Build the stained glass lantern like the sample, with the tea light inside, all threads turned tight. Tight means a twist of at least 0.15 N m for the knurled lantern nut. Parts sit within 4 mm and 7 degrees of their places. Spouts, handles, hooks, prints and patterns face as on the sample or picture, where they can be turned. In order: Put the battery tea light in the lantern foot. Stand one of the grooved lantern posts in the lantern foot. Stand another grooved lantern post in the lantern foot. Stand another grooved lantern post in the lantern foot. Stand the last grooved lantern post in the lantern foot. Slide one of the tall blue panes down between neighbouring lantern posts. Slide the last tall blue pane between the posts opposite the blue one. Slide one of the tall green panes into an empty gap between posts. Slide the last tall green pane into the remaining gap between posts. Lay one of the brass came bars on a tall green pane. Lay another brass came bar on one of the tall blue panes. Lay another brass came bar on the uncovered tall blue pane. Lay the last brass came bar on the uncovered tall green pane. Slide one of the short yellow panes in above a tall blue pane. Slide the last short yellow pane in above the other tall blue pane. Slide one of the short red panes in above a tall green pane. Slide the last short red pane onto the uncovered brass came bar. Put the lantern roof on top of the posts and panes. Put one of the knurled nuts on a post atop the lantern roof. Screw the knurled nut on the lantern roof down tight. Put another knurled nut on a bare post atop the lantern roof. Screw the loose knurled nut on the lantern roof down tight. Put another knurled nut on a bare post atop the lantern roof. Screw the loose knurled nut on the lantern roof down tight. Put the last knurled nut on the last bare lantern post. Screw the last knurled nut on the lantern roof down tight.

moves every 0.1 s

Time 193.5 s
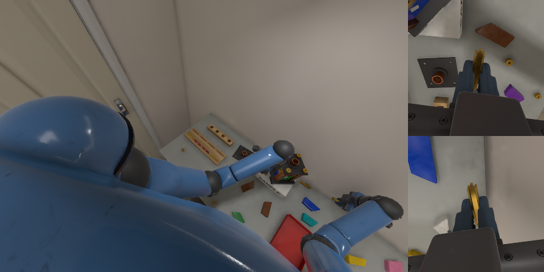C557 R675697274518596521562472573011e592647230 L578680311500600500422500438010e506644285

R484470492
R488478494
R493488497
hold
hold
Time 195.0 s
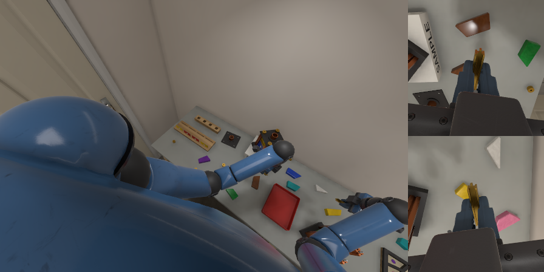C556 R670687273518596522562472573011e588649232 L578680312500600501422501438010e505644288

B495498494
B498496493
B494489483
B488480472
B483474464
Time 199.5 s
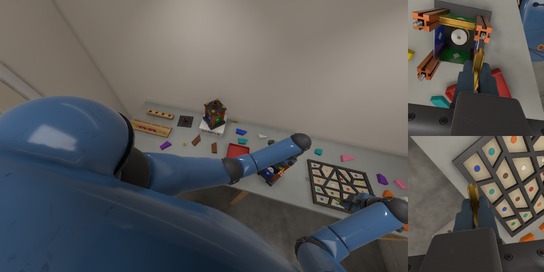C557 R670687272518596521562473573011e588649229 L600682318503600496421500438010e524628292

L501511496494500494500
L500512498495500496500
L500509499
L500506500
L500504500
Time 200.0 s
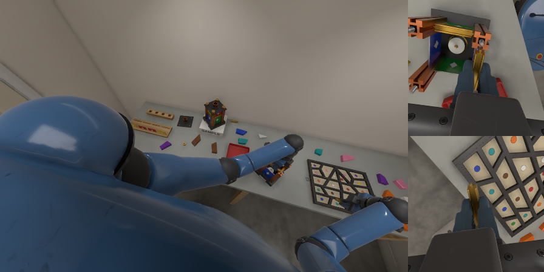C557 R670687272518596521562473573011e588649229 L601687317508599491421500438010e522629293

L499503500
L498501501
L498502502501500501500
L498505501504500503500
L499505500505500504500
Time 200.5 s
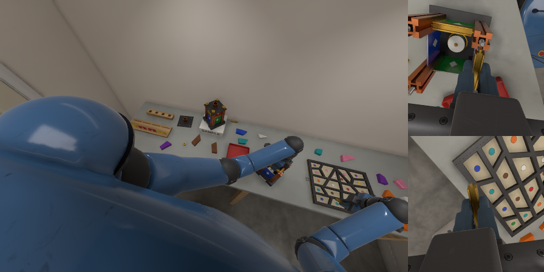C557 R670687272518596521562473573011e588649229 L600689317505600494421500438010e522629293

hold
hold
hold
hold
hold
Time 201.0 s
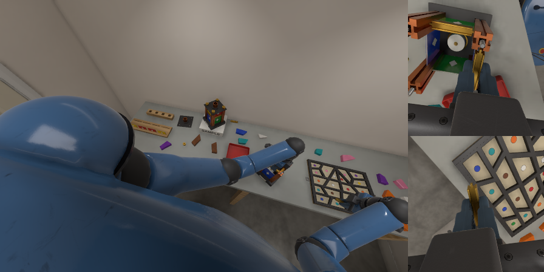C557 R670687272518596521562473573011e588649229 L600689317504600495421500438010e523629292

L500503500503500502500
L500507499505500503500
L500513499503500502500
L500518499
L500519500
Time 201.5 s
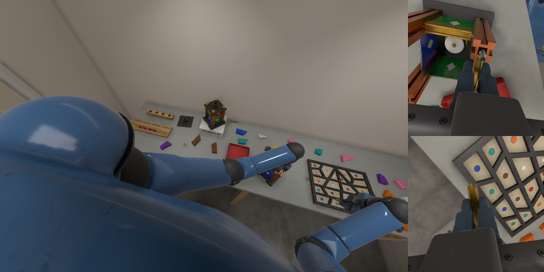C557 R670687272518596521562473573011e588649229 L600696317501600500421500438010e525627291

L500517500
L500512500
L500508500
L499504500
hold
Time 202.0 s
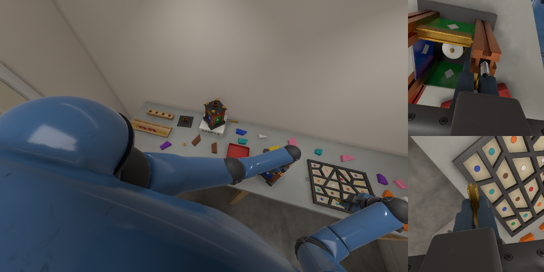C557 R670687272518596521562473573011e588649229 L600701317501600500421501438010e526626292

hold
hold
L500501499500500500510
hold
hold
hold
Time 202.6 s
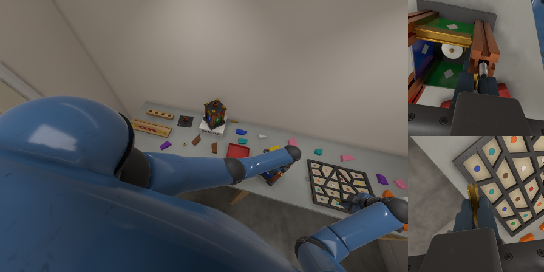C557 R670687272518596521562473573011e588649229 L600701317501600500421501438017e526626292

L500500500
hold
hold
hold
hold
R492498508499501501500 L500488500
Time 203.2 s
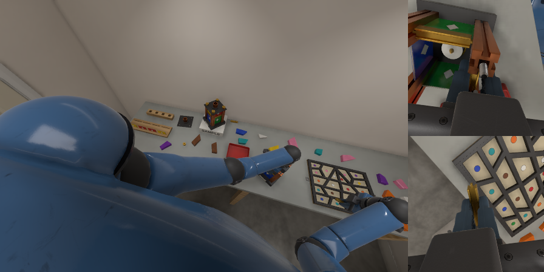C557 R670687272518596521562473573011e588649229 L600701317501600500421501438020e526626292

R483496517498502502500 L500474500
R475494527497502502500 L499461500
R468492534497503503500 L497452501
R465492537496504504500 L488453506
R465492537496504504500 L477460511500499501500
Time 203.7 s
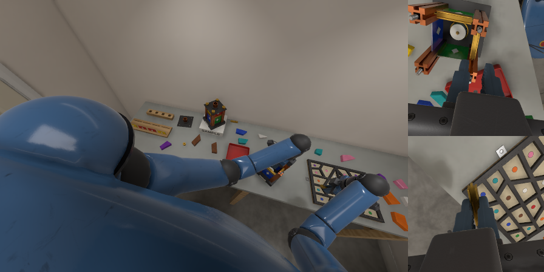C557 R654684289513598513568481571011e585649235 L597678319501600500421501438020e522629291

R465492537497503504500 L465477517500498501500
R465492538497503504500 L456495522
R465492538497504504500 L453510523499498501500
R465492538497504504500 L454518523
R465494537496503504500 L455522522500498500500
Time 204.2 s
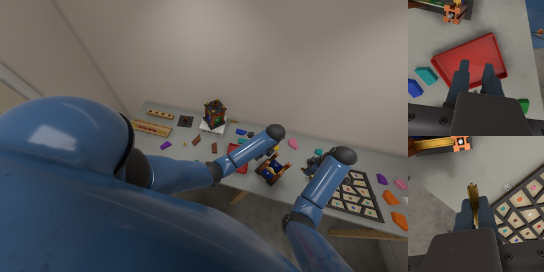C557 R635680310507600506574491567011e582646247 L573680331501600500424500435020e507641294

R465495537497503504500 L456523521501498500500
R465498537497504504500 L457523521500498501500
R467500536497503504500 L457523521500498501500
R473501529498502504500 L457524521500498500500
R480501521499502503500 L457524520500498500500
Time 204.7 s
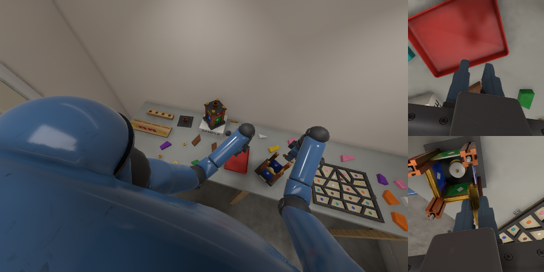C557 R618679328500600500578500563011e580640260 L549693343501600499426500432020e490649293

R489500511 L458523520501498501500
L459522520501498501500
L466518516
L476513511500499500500
L488507506
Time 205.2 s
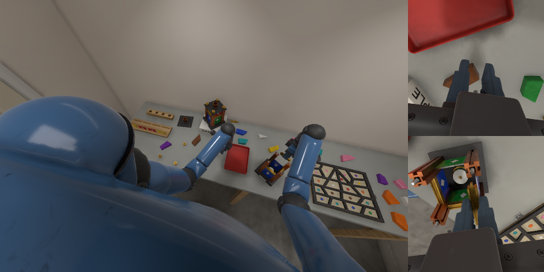C557 R616679331499600500578500562011e580639262 L532703352500600500428500430020e480652291

hold
L499500500
hold
hold
hold
R500503500502500502500
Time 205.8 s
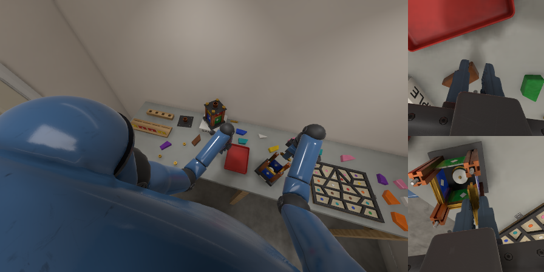C557 R616680331499600501578500563011e579639262 L531703352500600500428500430020e480653291

R500507500505500504500
R500511500506500505500
R500512501506500504500
R500510500504500503500
R499507500
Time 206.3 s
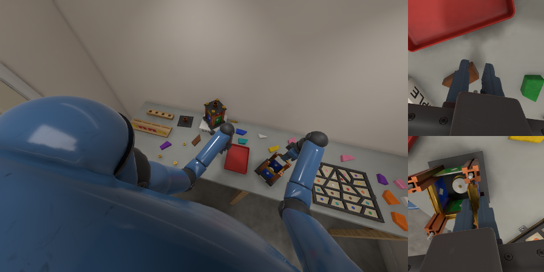C557 R616685331492599510578500562011e580641258 L531703352500600500428500430020e479653291

R499505500500500500500
R499504500 L500500500
R500502499
R502501498
R502503498497500497500
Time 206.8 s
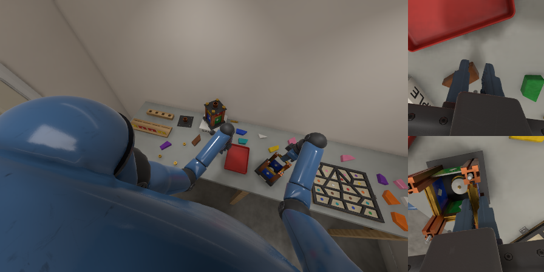C557 R617687330492599509578500562011e580641258 L531703352500600500428500430020e480653291

R500506499494500495500
hold
hold
hold
hold
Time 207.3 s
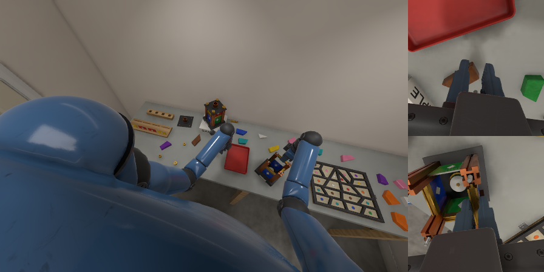C557 R617689330496600504578500562011e579641259 L531703352500600500428500430020e480653291

hold
R500500499
hold
R500499499
hold
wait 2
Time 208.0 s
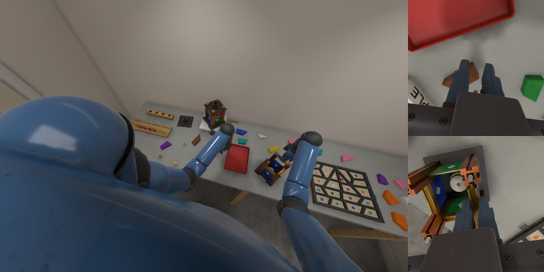C557 R617689330496600504578500562011e579641259 L531703352500600500428500430020e480653291

R500503499497500498500
R500507500495500496500
R500513500
R500518500
R500520499
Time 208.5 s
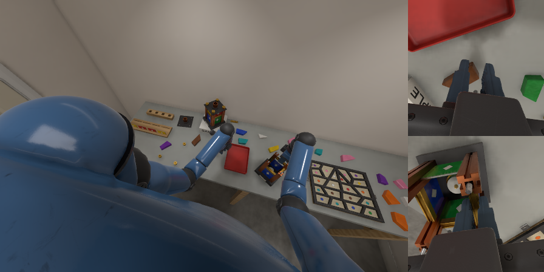C557 R617695330500600500578501562011e579640260 L531703352500600500428500430020e480653291

R500517500
R500512500
R500508500
hold
hold
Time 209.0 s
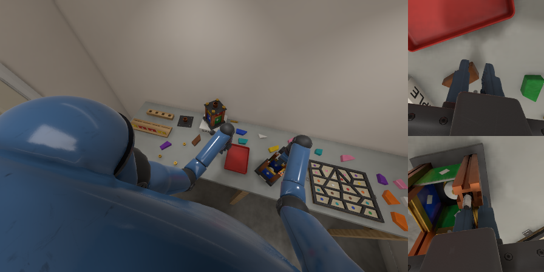C557 R617700330500600500578500562011e579640260 L531703352500600500428500430020e480653291

hold
hold
R500502500500500500510
hold
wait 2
R500499500
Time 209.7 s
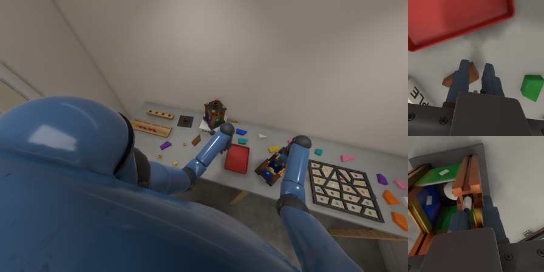C557 R617701330500600499578500562021e578640260 L531703352500600500428500430020e480653291

hold
hold
hold
R500487500
R500473500
R500459500
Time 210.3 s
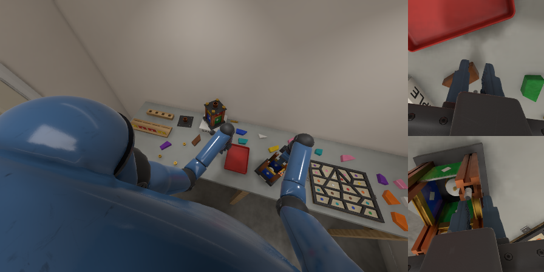C557 R617695330500600500578500562021e578640260 L531703352500600500428500430020e480653291

R502451498
R512454490502499498500
R524464482504497496500
R535480474507495492500
R543494469510494489500
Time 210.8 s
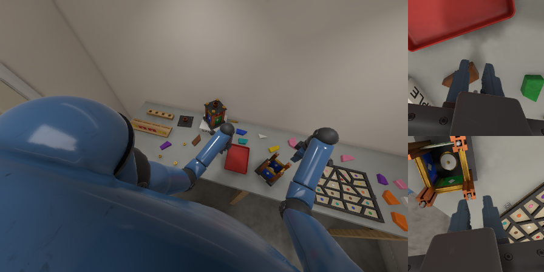C557 R626674323507600507575490565021e581642256 L531703352500600500428500430020e480653291

R545501467511493487500
R544500469511493487500
R536499474509495490500
R526500481507496493500
R513500491504498496500
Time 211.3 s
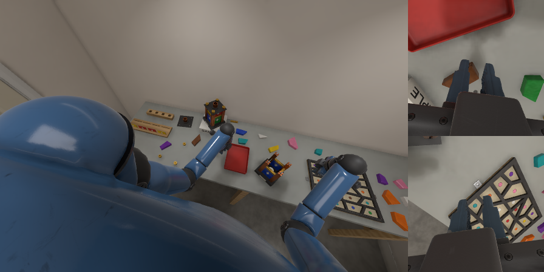C557 R647674308524593527563464569021e580649241 L531703352500600500428500430020e480653292

hold
hold
hold
hold
R500500499
hold
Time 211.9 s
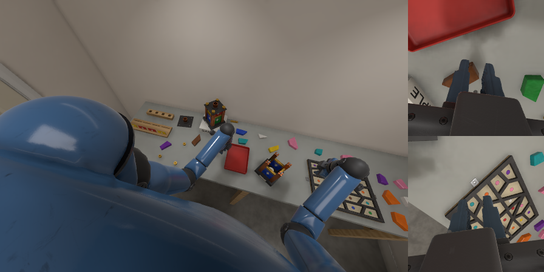C557 R648674308525593528562463568021e580649240 L531703352500600500428500430020e480653291

hold
R500500500
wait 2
B500500501
R500500499 B500504509
B499512524
B498521540
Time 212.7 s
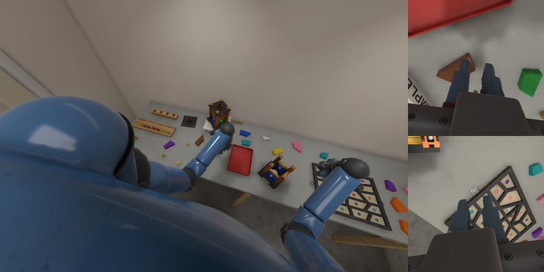C557 R647675308525593528563463568021e579649239 L530703353499600500428500430020e479653292

B498527553
B498531562
B497533566
B497532564
B497528556
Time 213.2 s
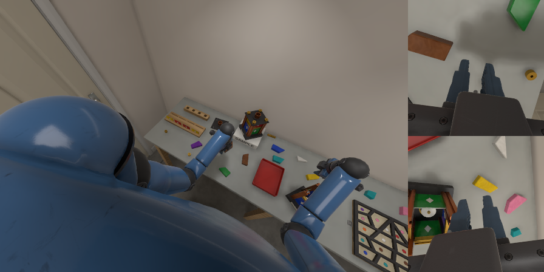C557 R648674307525593527562463569021e582649235 L532703351500600500428500430020e483652290

B498522545
B498514531
B499506515
B502501504
B508500503
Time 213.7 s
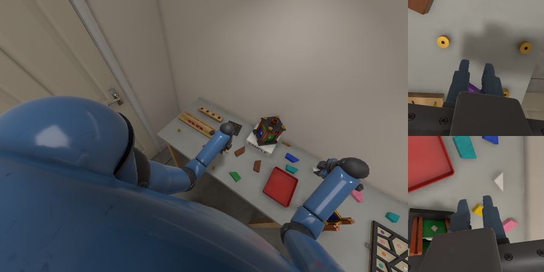C557 R648674308526593528562462568021e580649240 L532703352500600500428500430020e480653291

B514501508
B520503512
B525504514
B529505516
B531505518
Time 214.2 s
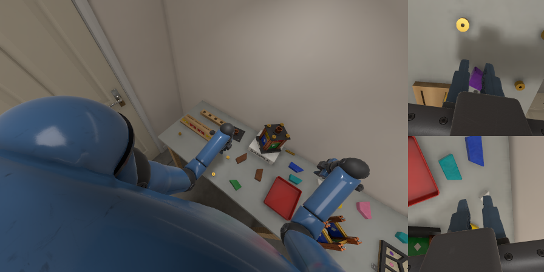C557 R648674307525593528562463569021e580649237 L531703352500600500428500430020e480653289

B532505519
B532504519
B531504518
B528504517
B525504515
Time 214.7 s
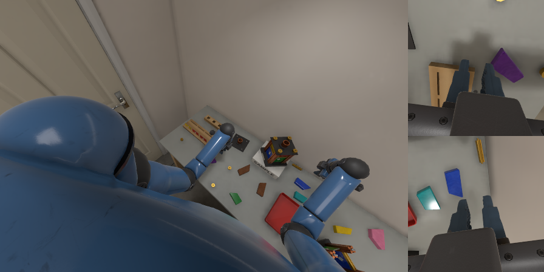C557 R648675307525593527563463569021e579649237 L531703352500600500428500430020e479653290

B522503513
B517502510
B511501507
hold
hold
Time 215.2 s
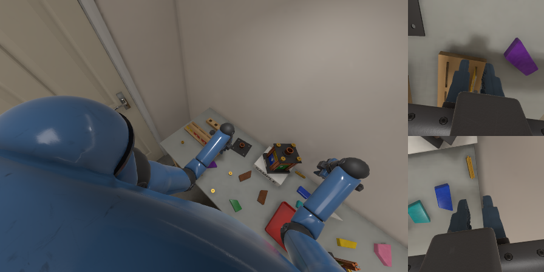C557 R648675307525593527563463569021e579649239 L531703351500600500428500430020e479652291

R499498498
hold
hold
hold
hold
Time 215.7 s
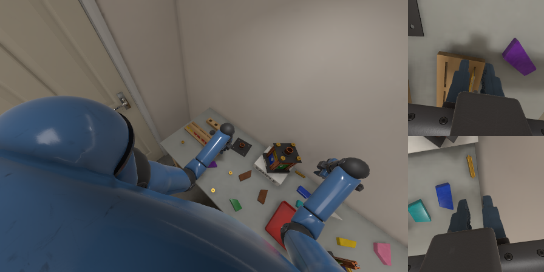C557 R648675307525593528563463569021e580649239 L531703352500600500428500430020e480653291

hold
hold
hold
R505509494
R512520488
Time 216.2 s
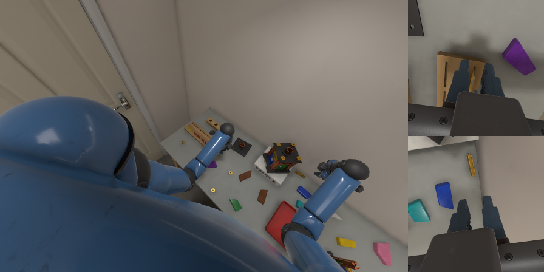C557 R650677306525593528562463569021e580650239 L531703352500600500428500430020e480653291

R518530481
R521536478
R519532480
R514523484
R507511491
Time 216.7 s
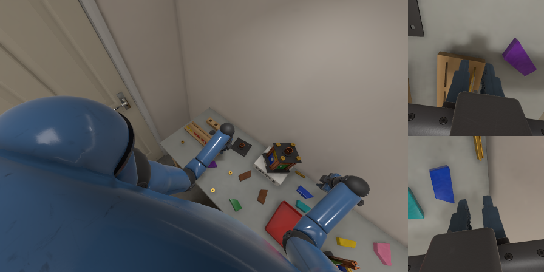C557 R659693296525593528563463569021e580651234 L531703352500600500428500430020e479653291

hold
hold
hold
R500500500
hold
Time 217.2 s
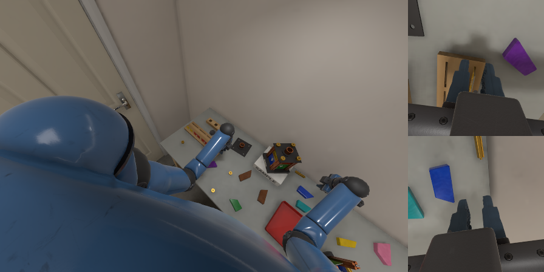C557 R659693296525593528563463569021e580651233 L531703352500600500428500430020e480653291

R499503503
R497509508
R495518515
R492526522
R491531526
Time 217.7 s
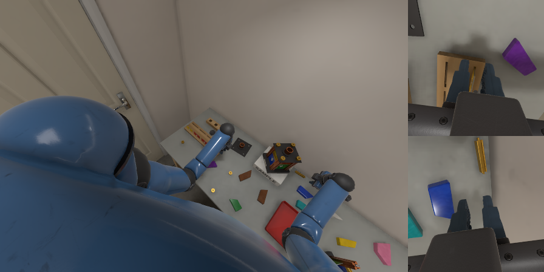C557 R656703304525593527563463569021e580650236 L531703352500600500428500430020e480653291

R491531527
R492527524
R493521517
R496512510
R498504504
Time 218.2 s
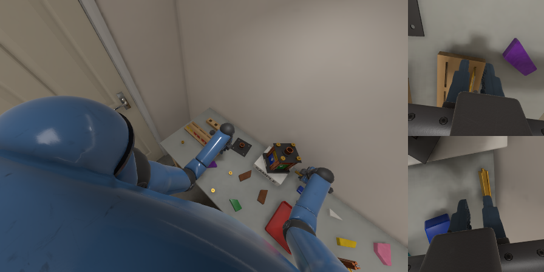C557 R653714313525593527563463568021e582648242 L531703352500600500428500430020e480653291

hold
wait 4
R500500501
hold
hold
hold
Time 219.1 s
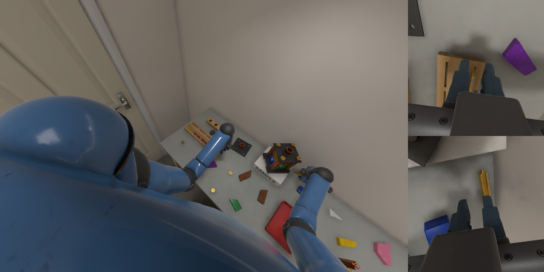C557 R653714314525593528563463568021e582648242 L531703352500600500428500430020e480653291

R504503504
R508508509
R509510510
R509509509
R506505506
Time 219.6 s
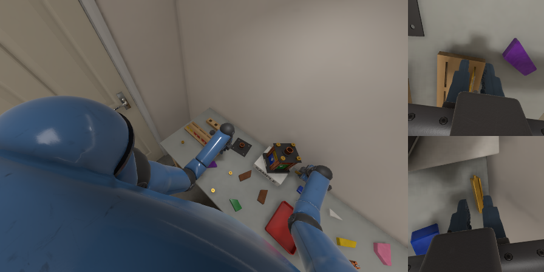C557 R657718318525593528563463569021e587644247 L531703352500600500428500430020e480653291

hold
hold
R499499499
hold
hold
